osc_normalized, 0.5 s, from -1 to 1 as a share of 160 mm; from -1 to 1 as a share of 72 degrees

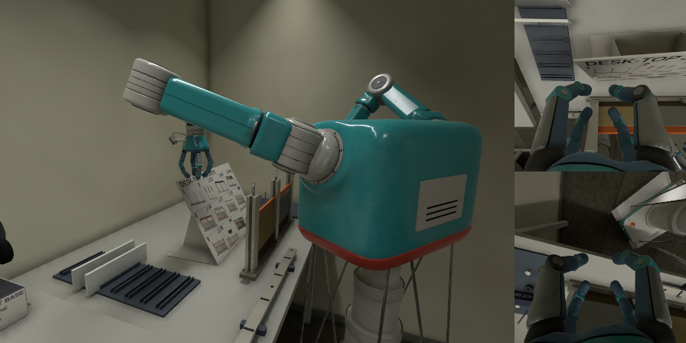R 382 -197 148, 0 0 -100, -16 99 0, 49, tips 0 -31 123, 32 0 123, 0 31 123, -31 0 123. L 446 352 289, -1 0 -100, 99 -12 -1, 38, tips 0 25 123, 26 0 123, 0 -26 123, -26 0 123. Base. Camera -404 637 477, 84 -51 -19, -51 -86 3

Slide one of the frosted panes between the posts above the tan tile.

[0.000, 0.000, 0.000, 0.000, 0.000, 0.000, 0.22, 0.000, 0.000, 0.000, 0.000, 0.000, 0.000, 0.000, 0.000, 0.000, 0.000, 0.000, 0.000, -0.058, 0.703, -0.110, -0.002, 0.000, -0.007, 0.40, 0.000, 0.000, 0.000, 0.000, 0.000, 0.000, 0.000, 0.000, 0.000, 0.000, 0.000, 0.000, 0.000, 0.000, 0.000]
